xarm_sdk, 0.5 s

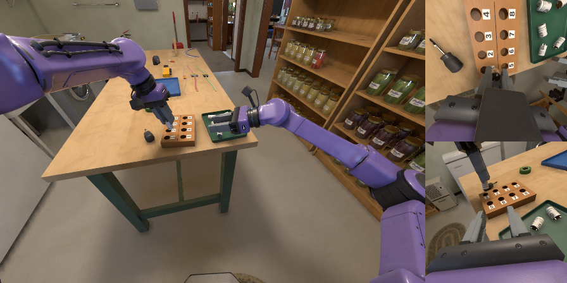R 574 -31 90, 24 91 -33, 97 -26 -1, 45. L 593 134 103, 11 -28 -95, -22 -94 25, 19. Camera 133 -4 411, 74 -3 -68, -5 -100 0
right.set_servo_cartesian([574.3, -31.3, 89.9, -178.5, -70.6, 73.4])
right.set_gripper_position(410)
left.set_servo_cartesian([593.0, 134.4, 102.8, 165.2, -9.7, -10.8])
left.set_gripper_position(176)

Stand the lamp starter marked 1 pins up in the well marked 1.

right.set_servo_cartesian([573.1, -33.9, 89.5, -178.1, -70.5, 73.3])
left.set_servo_cartesian([579.7, 146.1, 75.9, 179.9, -15.1, -29.9])
left.set_gripper_position(0)
